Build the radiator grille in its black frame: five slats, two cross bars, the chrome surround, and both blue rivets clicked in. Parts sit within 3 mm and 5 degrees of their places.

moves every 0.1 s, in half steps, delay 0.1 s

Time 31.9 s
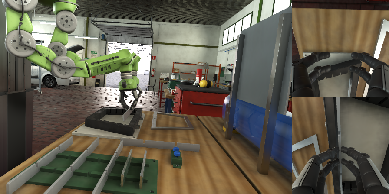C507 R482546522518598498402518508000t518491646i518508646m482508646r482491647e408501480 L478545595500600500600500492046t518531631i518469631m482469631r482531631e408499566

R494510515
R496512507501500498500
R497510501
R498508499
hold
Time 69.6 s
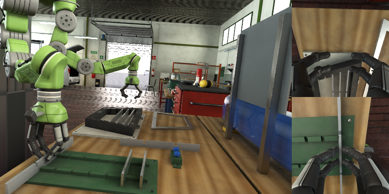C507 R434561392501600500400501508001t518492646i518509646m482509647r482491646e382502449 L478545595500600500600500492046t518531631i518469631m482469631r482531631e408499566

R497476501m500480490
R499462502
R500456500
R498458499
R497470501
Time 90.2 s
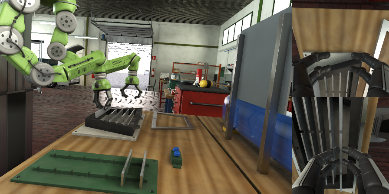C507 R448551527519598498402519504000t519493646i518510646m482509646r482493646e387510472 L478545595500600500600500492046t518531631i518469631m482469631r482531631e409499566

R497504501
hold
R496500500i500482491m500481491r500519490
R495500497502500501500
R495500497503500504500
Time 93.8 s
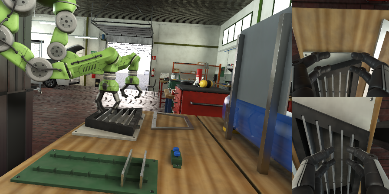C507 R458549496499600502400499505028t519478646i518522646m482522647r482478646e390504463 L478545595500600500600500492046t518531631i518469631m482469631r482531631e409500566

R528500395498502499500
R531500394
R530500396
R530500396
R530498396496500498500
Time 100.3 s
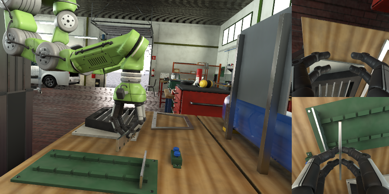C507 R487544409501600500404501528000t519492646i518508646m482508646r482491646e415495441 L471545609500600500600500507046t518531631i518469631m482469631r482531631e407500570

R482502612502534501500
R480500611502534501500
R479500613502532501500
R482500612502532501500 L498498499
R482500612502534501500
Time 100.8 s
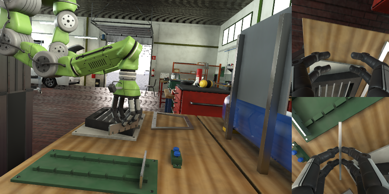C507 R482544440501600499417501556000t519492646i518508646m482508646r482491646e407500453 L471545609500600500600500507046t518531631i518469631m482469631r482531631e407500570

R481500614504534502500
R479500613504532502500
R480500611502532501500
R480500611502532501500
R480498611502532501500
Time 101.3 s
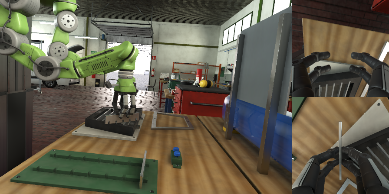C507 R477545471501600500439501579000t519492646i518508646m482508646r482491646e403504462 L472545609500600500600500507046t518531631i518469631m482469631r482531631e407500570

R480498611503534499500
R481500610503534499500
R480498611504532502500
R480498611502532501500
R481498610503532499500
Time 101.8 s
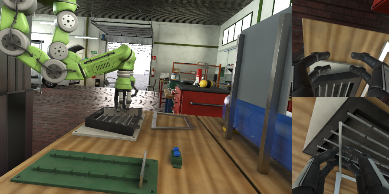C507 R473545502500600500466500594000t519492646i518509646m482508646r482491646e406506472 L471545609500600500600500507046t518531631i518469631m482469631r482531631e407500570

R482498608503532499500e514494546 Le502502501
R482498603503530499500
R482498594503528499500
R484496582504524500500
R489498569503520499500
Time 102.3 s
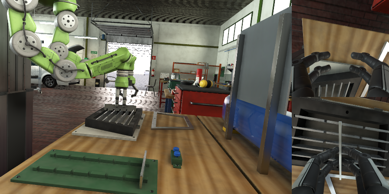C507 R468545530500600500494500600000t519492646i518509646m482508646r482491646e409504485 L472545609500600500600500507046t518531631i518469631m482469631r482531631e407500570

R491502552502516501500
R493504535502510501500
R494510520503506499500
R495516509
R496514503
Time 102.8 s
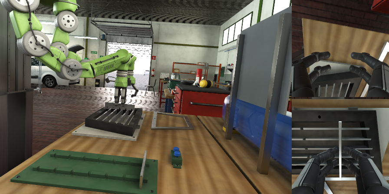C507 R466547541500600501505499600000t519492646i518509646m482508646r482491646e411504490 L472545609500600500600500507046t518531631i518469631m482469631r482531631e407500570

R498508499
hold
hold
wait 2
R497498496
R497498494 L497496496
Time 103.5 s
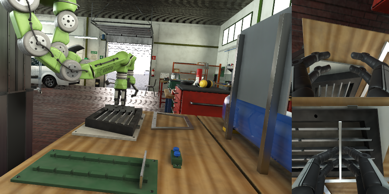C507 R466549541500600501505499600000t519492646i518509646m482508646r482491646e410504490 L472545609500600500600500507046t518531631i518469631m482469631r482531631e407500570

hold
hold
Ri500482491m500481491
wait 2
R499502497
R497504496
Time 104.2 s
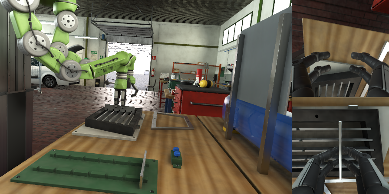C507 R466549541500600501505499600000t519492646i518508646m482508646r482491646e410504489 L471545609500600500600500507046t518531631i518469631m482469631r482531631e407500570

R497508496
R496510498
R498514499
R498518499
R496520498
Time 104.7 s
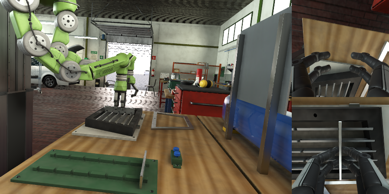C507 R466552541500600501505499600000t519492646i518508646m482508646r482491646e410506489 L471545609500600500600500507046t518531631i518469631m482469631r482531631e407500570

R496518498
R499512497
R499506497
hold
hold
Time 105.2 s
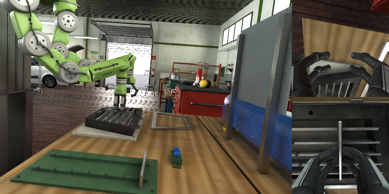C507 R466556541500600501505499600000t519492646i518508646m482508646r482491646e410507489 L471545609500600500600500507046t518531631i518469631m482469631r482531631e407500570

Rt500509496i500486494m500486494r500515493
Rt500503499i500495498m500495498r500505498
R496496498t500499500i500501500m500501500r500499500
Rt500499500i500501500m500501500r500499500
R498490499t500498500i500501500m500501500r500499500
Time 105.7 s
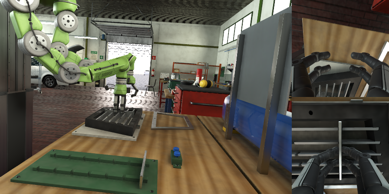C507 R466556541500600501505499600004t519490646i518510646m482509647r482490647e409507489 L471545609500600500600500507046t518531631i518469631m482469631r482531631e407500570

R499482497t500498500i500502500m500502500r500498500
R499470493500498500500t500494500i500506500m500507500r500494500
R500466482500496500500t500490500i500511500m500512500r500490500
R507476452500488500500t500491500i500509500r500491500
R516488423500478500500
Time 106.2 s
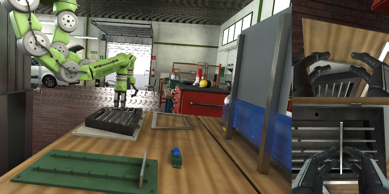C507 R467550538500600501502499600020t519482646i518518646m482518647r482482647e409506487 L471545609500600500600500507046t518531631i518469631m482469631r482531631e407500570

R521496400500472500500
R524498390498470499500
R525500389498468499500i500501500
R525500389497468501500
R523500388497468501500
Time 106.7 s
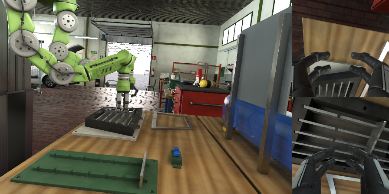C507 R473549510501600502475498597027t519478646i518522646m482522647r482478647e407508473 L471545609500600500600500507046t518531631i518469631m482469631r482531631e407500570

R523500388498468499500
R523500388498468499500
R525500389498468499500
R525500389498468499500
R523498388498468499500
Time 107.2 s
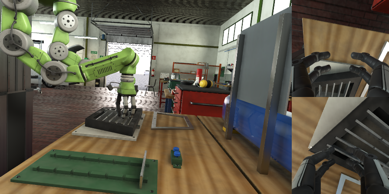C507 R480549481500600502447499585027t519478646i518522646m482522647r482478647e407506463 L471545609500600500600500507046t518531631i518469631m482469631r482531631e407500570

R523498388497468501500
R525500389497468501500
R525498389498468499500
R524498390499468497500
R525498389497468496500
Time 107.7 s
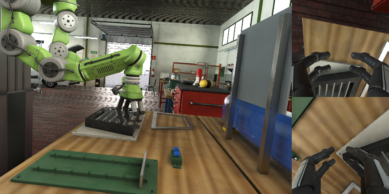C507 R487549450499600502424498565027t519478646i518522646m482522647r482478647e413503453 L472545609500600500600500507046t518531631i518469631m482469631r482531631e407500570

R522500390496468498500
R522500390498468499500
R524498390498468499500
R524498390498468499500
R526498391498470499500
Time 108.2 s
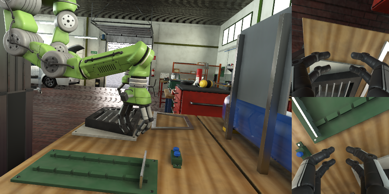C507 R494549420499600501408499539027t519478646i518522646m482522647r482478647e422496441 L471545609500600500600500507046t518531631i518469631m482469631r482531631e407500570

R523498397498472499500
R521496405497472496500
R518496419497476496500
R515498433499480497500
R511500449498484499500
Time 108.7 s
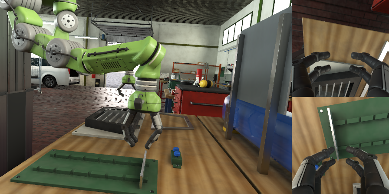C507 R500549394499600501401499515027t519478646i518522646m482522647r482478647e431486428 L471545608500600500600500507046t518531631i518469631m482469631r482531631e407500570

R507504465498490499500
R505514482499494497500
R500524491
R499522497
R498514499498500499500
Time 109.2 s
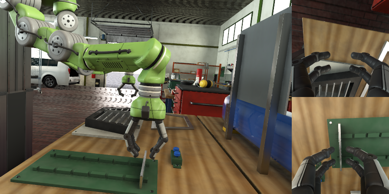C507 R501553387500600501400500508027t519478646i518522646m482522647r482478647e434484424 L471545608500600500600500507046t518531631i518469631m482469631r482531631e407500570

hold
hold
hold
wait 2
R498498504
hold
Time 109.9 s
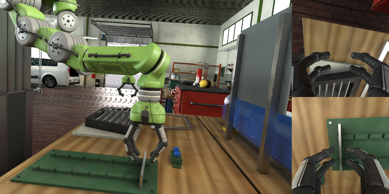C507 R501555387500600500400500508027t519478646i518522646m482522647r482478647e434485424 L471545608500600500600500507046t518531631i518469631m482469631r482531631e407500570

hold
hold
R497502501t500504500i500496500m500494499r500505500
R496508503
R496516503t500504500i500496500m500494500r500505500
R499522502t500504500i500496500m500495500r500505500
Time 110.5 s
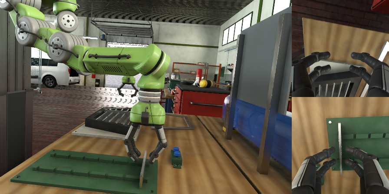C507 R501556388500600500400500508021t519482646i518519646m482518646r482482647e434485424 L471545608500600500600500507046t518531631i518469631m482469631r482531631e407500570

R497518501t500504500i500496500m500495500r500505500
R497510501t500504500i500496500m500495500r500505500
Rt500504500i500496500m500495500r500505500
Rt500504500i500496500m500495500r500505500
R497498501t500504500i500496500m500495500r500505500
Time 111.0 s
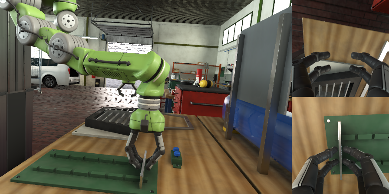C507 R502560388500600500400500508009t519488646i518513646m482511647r482489647e434486424 L471545608500600500600500507046t518531631i518469631m482469631r482531631e407500570

Rt500504500i500496500m500499500r500503500
Rt500502500i500495500r500500499
R497498501t500499500i500498500r500500499
R497494501t500505498i500493497m500490496r500510496
R497488501t500511495i500487493m500483492r500517492
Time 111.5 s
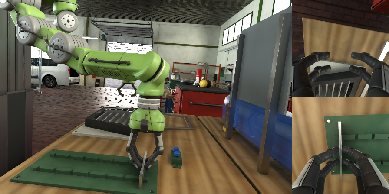C507 R501560388500600500400500508004t519490647i518510647m482510647r482490647e434486424 L471545608500600500600500507046t518531631i518469631m482469631r482531631e407500570

R497474501t500515493i500482490m500478489r500522489
R497462501r500521490
R497456501
R496456503t500512494
R496468503r500520490
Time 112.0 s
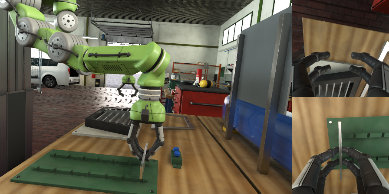C507 R502551388501600500400501508001t519492646i518509646m482508647r482492646e433484425 L471545608500600500600500507046t518531631i518469631m482469631r482531631e407500570

R497484501
hold
R498496499
hold
hold
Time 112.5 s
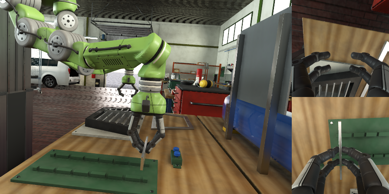C507 R502548387500600500400500508001t519492646i518509646m482508647r482492646e433483425 L472545608500600500600500507046t518531631i518469631m482469631r482531631e407500570

R496490503
R495484509500502500500
R490480527500508500500
R483482550500518500500
R474488575500526500500
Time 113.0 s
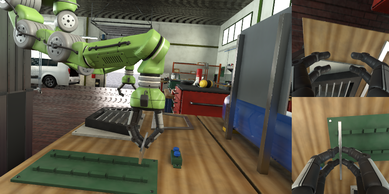C507 R500545393501600500401501515001t519492646i518509646m482508647r482492646e430486428 L472545608500600500600500507046t518531631i518469631m482469631r482531631e407500570

R468496594500532500500
R467500602502536501500
R468500603502538501500
R468500603501538503500
R467500602503538504500
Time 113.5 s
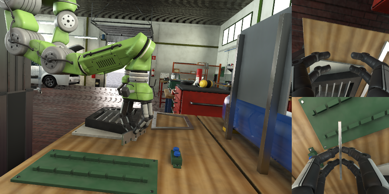C507 R492544419501600499411501546000t519492646i518509646m482508647r482492646e419497443 L471545609500600500600500507046t518531631i518469631m482469631r482531631e407500570

R467500602504536502500
R467500600502536501500
R467500602502538501500
R467500602502538501500
R467500602502536501500
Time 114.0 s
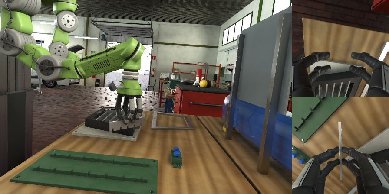C507 R483544447501600500432501573000t519492646i518509646m482508647r482492646e409503454 L471545609500600500600500507046t518531631i518469631m482469631r482531631e407500570

R468500603504536502500
R467500602504538502500
R467500600502538501500
R467500600502536501500
R467500600502536501500
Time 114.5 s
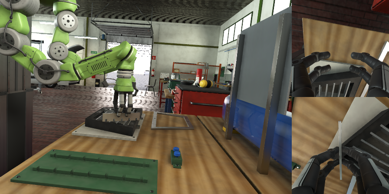C507 R475544475501600500461500592000t519492646i518509646m482508647r482492646e402507462 L471545609500600500600500507046t518531631i518469631m482469631r482531631e407500570

R466500599504536502500
R468498596504536502500
R471498589502534501500
R473500581502530501500
R478498568502524501500
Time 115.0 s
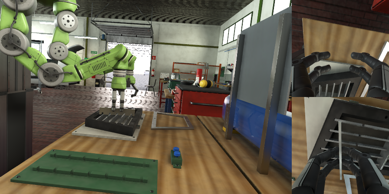C507 R467545500501600500493500600000t519492646i518509646m482508647r482492646e401509470 L471545609500600500600500507046t518531631i518469631m482469631r482531631e407500570

R480498555502520501500
R484502539502516501500
R489508526503510499500
R493514514503506499500
R497516505
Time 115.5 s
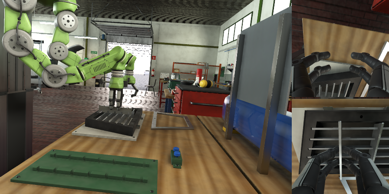C507 R464546511501600501506499600000t519492646i518509646m482508647r482492646e402511473 L471545609500600500600500507046t518531631i518469631m482469631r482531631e407500570

R497512501
R498506499
hold
hold
R496498498
hold
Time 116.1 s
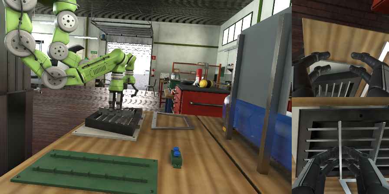C507 R464548511500600501506499600000t519492646i518509646m482508647r482492646e401513473 L471545609500600500600500507046t518531631i518469631m482469631r482531631e407500570

hold
hold
R497500496t500513493m500480490r500519491
R498500495
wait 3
R498500499
R497504496
